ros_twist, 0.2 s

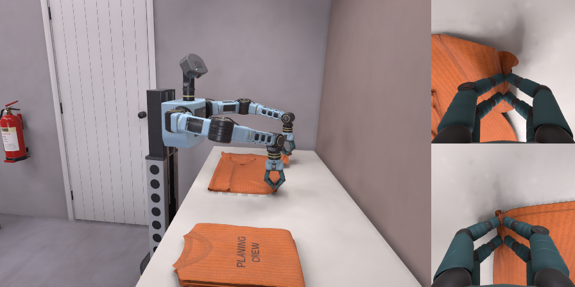R 532 -145 39, 7 0 -100, -100 -2 -7, 0, tips 18 -10 128, 19 5 127, -19 8 128, -19 -8 128. L 582 333 73, 3 0 -100, 96 -29 3, 0, tips 18 11 129, 19 -4 127, -19 -7 128, -19 9 128. Base. Camera 552 -1387 544, -24 94 -24, 97 25 1

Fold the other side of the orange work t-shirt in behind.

right_twist: {linear: {x: -0.013, y: -0.005, z: 0.018}, angular: {x: 0.00, y: -0.08, z: -0.10}}
right_gripper: {position: 0.000}
right_thumb: {thumb_x: 0.000, thumb_y: 0.000, thumb_z: 0.000}
right_index: {index_x: 0.000, index_y: 0.000, index_z: 0.000}
right_middle: {middle_x: 0.000, middle_y: 0.000, middle_z: 0.000}
right_ring: {ring_x: 0.000, ring_y: 0.000, ring_z: 0.000}
left_twist: {linear: {x: -0.051, y: -0.007, z: 0.055}, angular: {x: -0.03, y: -0.08, z: 0.23}}
left_gripper: {position: 0.000}
left_thumb: {thumb_x: 0.000, thumb_y: 0.000, thumb_z: 0.000}
left_index: {index_x: 0.000, index_y: 0.000, index_z: 0.000}
left_middle: {middle_x: 0.000, middle_y: 0.000, middle_z: 0.000}
left_ring: {ring_x: 0.000, ring_y: 0.000, ring_z: 0.000}
cmd_vel: {linear: {x: 0.000, y: 0.000}, angular: {z: 0.00}}
